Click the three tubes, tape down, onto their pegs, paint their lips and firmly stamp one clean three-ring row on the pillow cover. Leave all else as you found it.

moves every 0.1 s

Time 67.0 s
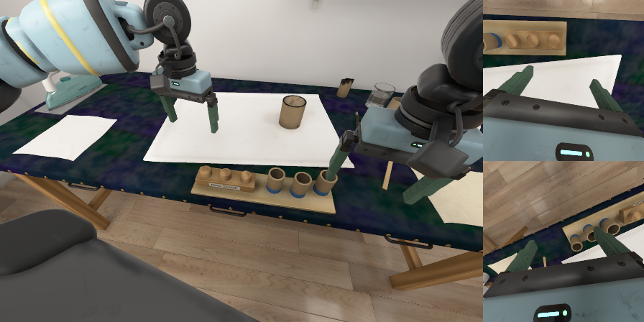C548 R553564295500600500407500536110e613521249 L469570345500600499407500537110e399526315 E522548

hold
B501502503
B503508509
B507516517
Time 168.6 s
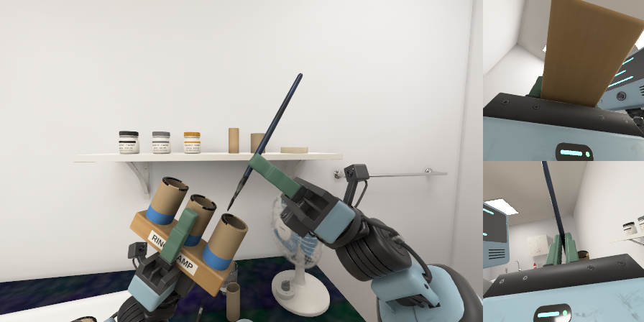C504 R505501316421439500500500600008e595588285 L484522320545411500474487404049e400596278 E500504

R530496500e518500491
R524501499e514503491
R513502499
hold
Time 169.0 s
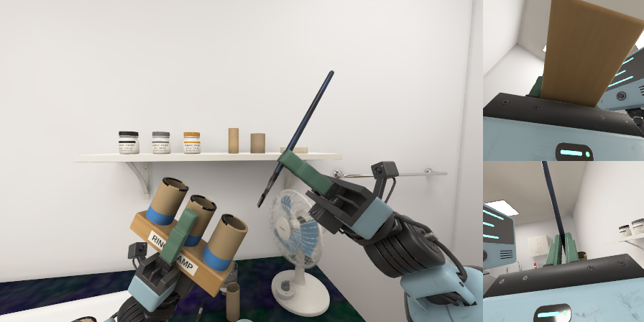C504 R515501316421439500500500600008e601589282 L484522320545411500474487404049e399596278 E500504

hold
hold
R493513500500500502500
R487525501500500503500
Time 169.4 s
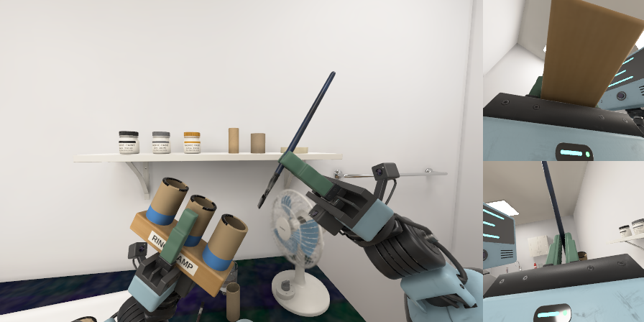C504 R514502316421438500500500600008e599591282 L484522320545411500474487404049e399596278 E500504

R487523505
R492513506501500501500
R497506495
R499503487
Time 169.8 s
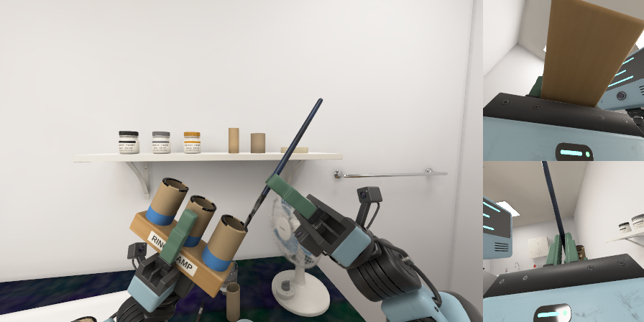C504 R510509317423436500500499600008e594598280 L484523320546411500473486405050e399595277 E500504

R499501497
R499501512
R499501504
R500501489
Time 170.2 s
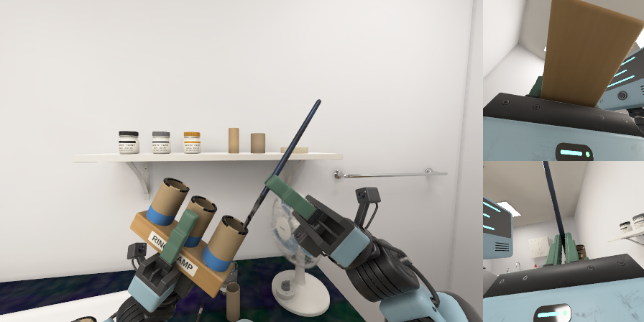C504 R510509317423436499499500600008e594598280 L484523320546411500474486404050e399595277 E500504

R501501496
R500501511
R500500504
R500500490
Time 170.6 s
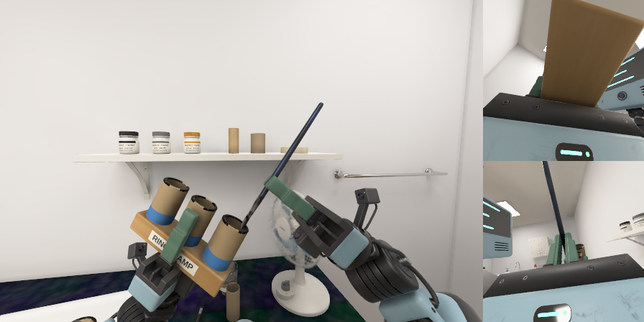C504 R510510317423436499499500600008e594598280 L484522320545411500474486404049e400596277 E500504

R501500496
R500500510
R499500503
R500501489
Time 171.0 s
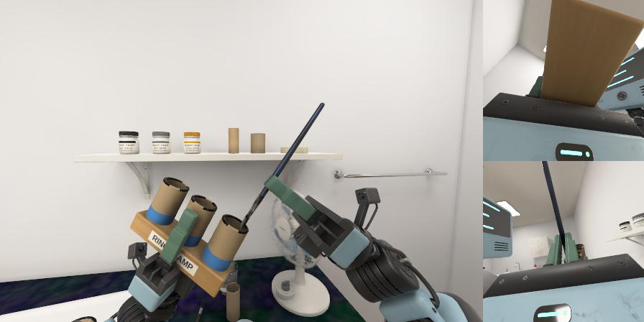C504 R510510317423436499500500600008e594598280 L484522320545411500474486404049e400596277 E500504

R501501496
R500500511
R499500504
R500500489
